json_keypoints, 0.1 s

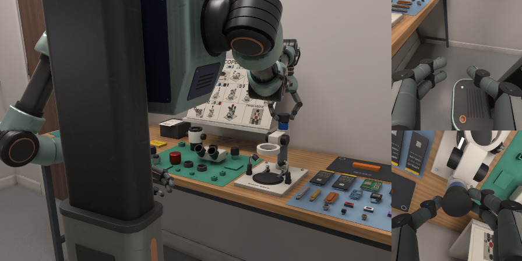R 655 -140 215, 0 0 -100, -37 93 0, 36, tips 0 -29 145, 12 24 146, -12 24 147. L 217 93 66, 0 -88 -47, -100 0 0, 30, tips 0 24 145, 12 -23 146, -12 -23 146. Base. Camera -623 -497 532, 84 47 -27, 48 -87 -3
{"right": {"points": [654.5, -139.9, 335.4, 665.2, -165.6, 215.4, 644.6, -113.9, 215.4], "thumb": [0.0, -28.9, 145.3], "index": [11.5, 24.0, 146.2], "middle": [-11.5, 23.8, 146.7]}, "left": {"points": [216.3, 198.6, 122.6, 191.7, 92.5, 66.3, 241.4, 92.6, 66.4], "thumb": [0.0, 23.9, 145.2], "index": [11.5, -22.9, 146.5], "middle": [-11.5, -22.9, 146.5]}, "base": [0.0, 0.0, 0.000]}

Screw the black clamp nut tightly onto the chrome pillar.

{"right": {"points": [655.5, -140.7, 335.5, 653.5, -159.1, 215.4, 657.4, -120.6, 215.7], "thumb": [0.0, -19.9, 143.3], "index": [11.5, 19.0, 145.2], "middle": [-11.5, 17.8, 144.7]}, "left": {"points": [216.5, 198.5, 122.6, 192.0, 92.5, 66.3, 241.5, 92.6, 66.4], "thumb": [0.0, 23.7, 145.1], "index": [11.5, -22.6, 146.5], "middle": [-11.5, -22.6, 146.5]}, "base": [0.0, 0.1, 0.000]}
